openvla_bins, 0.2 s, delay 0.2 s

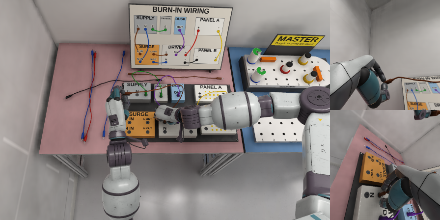R 4 46 1227, 4 24 97, -88 -46 15, 24, tips 22 36 153, 33 81 154, 9 80 154. L -167 -69 1006, 9 -65 75, 34 73 59, 0, tips 25 -44 133, 27 -70 135, 9 -56 78. Base. Camera 1201, 7 -41 -91

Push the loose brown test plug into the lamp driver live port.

128 128 128 128 128 128 52 128 128 128 128 128 128 128 128 128 128 128 128 128 128 128 0 128 128 128 128 128 128 128 128 128 128 128 128
